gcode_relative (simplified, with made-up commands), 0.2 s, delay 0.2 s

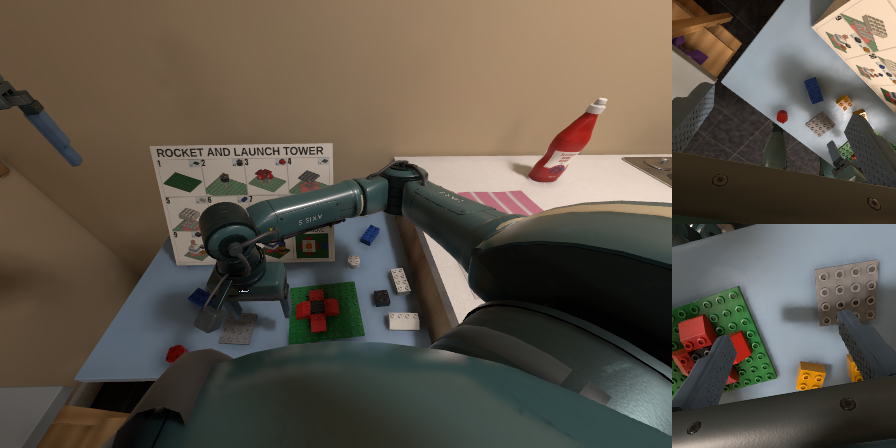R 327 -8 883, -8 4 -100, 48 88 0, 86. L 559 208 1141, 0 1 -100, 0 -100 -1, 110. Base. Head -30 46. Camera 99 -40 1309, 60 -35 -72, -50 -87 0

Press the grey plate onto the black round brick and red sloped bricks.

T1 G91 G1 X7.3 Y13.2 Z-15.6 A0.0 B-0.7 C-0.9 S86.2
